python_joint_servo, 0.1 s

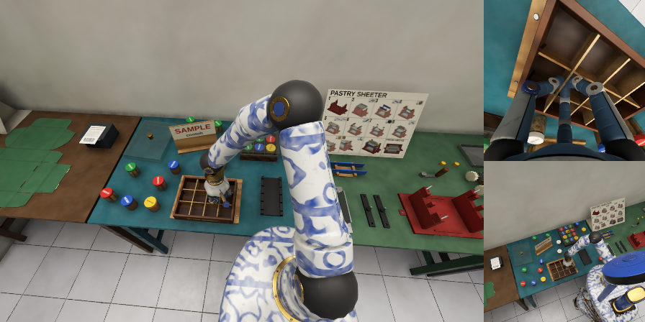R joints -14 46 34 116 -48 33 -7, 360 276 42, 0 0 -100, 0 100 0, 0, tips 0 -8 146, 5 4 146, -5 4 145. Torso joints 580. Base. Camera 13 157 795, 58 5 -81, 8 -100 0
arm.servo_j([-0.245, 0.804, 0.602, 2.031, -0.845, 0.572, -0.124])
arm.gripper.move(0.000)
arm.move_thumb(0.000, -0.008, 0.146)
arm.move_index(0.005, 0.004, 0.146)
arm.move_middle(-0.005, 0.004, 0.145)
torso.move(0.580)
base.move(0.000, 0.000, 0.000)

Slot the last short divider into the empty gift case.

arm.servo_j([-0.254, 0.813, 0.592, 2.028, -0.854, 0.564, -0.116])
arm.gripper.move(0.021)
arm.move_thumb(0.000, 0.011, 0.135)
arm.move_index(-0.016, -0.009, 0.129)
arm.move_middle(0.016, -0.009, 0.129)
